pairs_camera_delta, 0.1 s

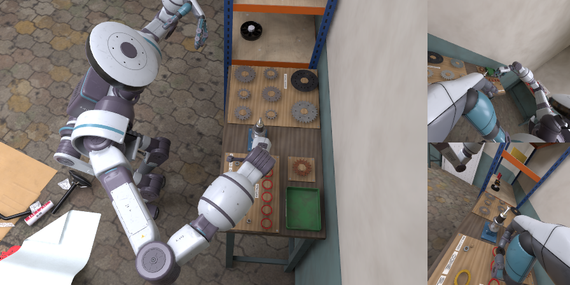R 167 67 1563, 3 48 88, 30 -84 45, 6, tips 24 38 133, 27 76 135, 9 55 79. L -124 -421 1587, -51 85 -9, -86 -51 7, 119, tips 21 14 152, 30 -130 154, 6 -130 154. Base. Camera 2341, -2 -48 -88

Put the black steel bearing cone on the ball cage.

R: position x=+6 y=-55 z=-4 rotation rx=+0.3 ry=-3.8 rz=-6.4 grip=-6 thumb thumb_x=+0 thumb_y=+7 thumb_z=-2 index index_x=+1 index_y=-7 index_z=-3 middle middle_x=+0 middle_y=+0 middle_z=+0 | L: position x=+0 y=+0 z=+0 rotation rx=-0.1 ry=+0.0 rz=-0.1 thumb thumb_x=+0 thumb_y=+0 thumb_z=+0 index index_x=+0 index_y=+0 index_z=+0 middle middle_x=+0 middle_y=+0 middle_z=+0 | base forward=+0 left=+0 turn_left=+0.0
